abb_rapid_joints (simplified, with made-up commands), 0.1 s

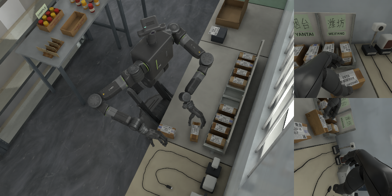R joints 105 112 -117 121 -106 23 145, 372 -482 193, 48 -31 -82, 74 64 20, 69, tips 15 5 124, 21 89 125, 4 89 125, -12 90 121, -27 91 109. L joints 77 -5 -104 83 -155 69 -36, 485 -205 128, 23 -57 -79, -93 -38 0, 69, tips 15 -5 124, 21 -89 126, 4 -88 125, -12 -89 122, -28 -91 108. Torso joints 368. Base. Camera 862 -909 1888, -39 34 -86, 79 60 -12
T_ROB_R: MoveAbsJ [104.5,111.9,-117.3,120.7,-105.9,23.3,144.9], v10, fine, tool0;
T_ROB_R: g_MoveTo 69.3;
T_ROB_R: Set_thumb [14.8,4.7,124.4];
T_ROB_R: Set_index [21.4,89.1,125.4];
T_ROB_R: Set_middle [3.7,88.9,125.3];
T_ROB_R: Set_ring [-12.1,89.6,121.3];
T_ROB_R: Set_little [-27.5,90.9,108.6];
T_ROB_L: MoveAbsJ [76.8,-5.4,-103.9,82.9,-155.3,69.3,-36.4], v10, fine, tool0;
T_ROB_L: g_MoveTo 68.9;
T_ROB_L: Set_thumb [14.8,-4.7,124.4];
T_ROB_L: Set_index [21.3,-88.9,125.6];
T_ROB_L: Set_middle [3.6,-88.3,125.4];
T_ROB_L: Set_ring [-12.5,-89.4,121.8];
T_ROB_L: Set_little [-27.7,-91.5,108.4];
Set_torso [367.8];
Set_base [0.0,0.0,0.0];

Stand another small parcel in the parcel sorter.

T_ROB_R: g_MoveTo 69.4;
T_ROB_R: Set_thumb [14.9,4.4,124.4];
T_ROB_R: Set_index [21.4,89.2,125.4];
T_ROB_R: Set_middle [3.7,88.2,125.4];
T_ROB_R: Set_ring [-12.1,89.8,121.3];
T_ROB_R: Set_little [-28.2,90.5,108.7];
T_ROB_L: MoveAbsJ [76.0,-5.7,-103.8,82.0,-155.9,68.9,-36.7], v40, fine, tool0;
T_ROB_L: g_MoveTo 69.1;
T_ROB_L: Set_thumb [14.9,-4.4,124.4];
T_ROB_L: Set_index [21.3,-89.1,125.6];
T_ROB_L: Set_middle [3.7,-87.7,125.4];
T_ROB_L: Set_ring [-12.4,-89.6,121.8];
T_ROB_L: Set_little [-27.6,-91.4,108.5];
Set_base [0.0,-0.1,0.0];
